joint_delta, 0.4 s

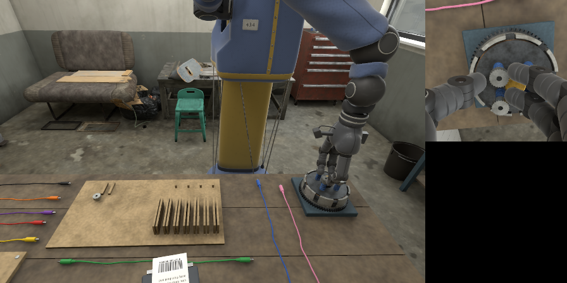R joints 111 -1 -126 93 -53 18 12, 736 153 130, 1 0 -100, -99 14 -1, 21, tips 0 -23 177, 15 22 178, -15 21 178. Torso joints 733. Base. Camera 1229 -190 579, -82 -1 -57, -2 100 1

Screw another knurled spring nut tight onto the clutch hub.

R549461427513596532073499t500501499i500500500m500500500 B500500500
